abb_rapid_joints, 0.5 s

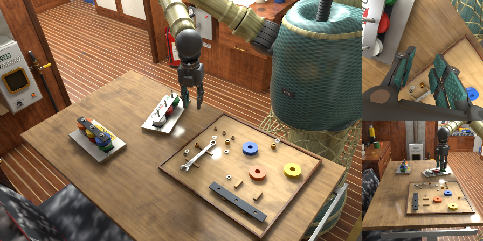R joints 139 43 58 122 -59 -78 28, 573 -142 969, 0 -1 -100, -61 79 -1, 37. Torso joints 454. Camera 1128 587 1653, -43 -63 -64, -78 62 -9
MoveAbsJ [138.8,43.2,57.6,122.4,-59.1,-77.7,28.0], vmax, fine, tool0;
g_MoveTo 36.7;
Set_torso [453.9];

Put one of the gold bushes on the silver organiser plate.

MoveAbsJ [136.4,29.7,65.4,123.3,-55.4,-72.0,31.2], vmax, fine, tool0;
